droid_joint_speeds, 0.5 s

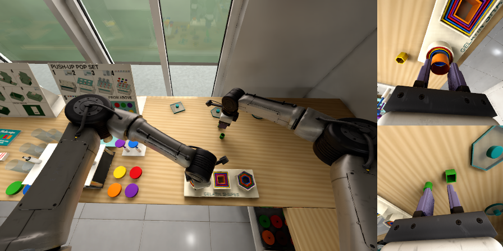R joints 91 25 -108 77 95 -73 -23, 612 -140 79, 0 1 -100, 96 -27 0, 31. L joints 90 13 -106 122 82 -77 40, 330 -20 90, 0 0 -100, -94 -33 0, 38. Torso joints 310. Base. Camera 229 7 626, 54 5 -84, 10 -100 0

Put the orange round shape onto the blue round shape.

[-0.11, -0.11, 0.02, -0.29, -0.01, 0.02, -0.10, 0.67, 0.00, 0.00, 0.00, 0.00, 0.00, 0.00, 0.00, 0.61, 0.000, 0.000, 0.000, 0.000]
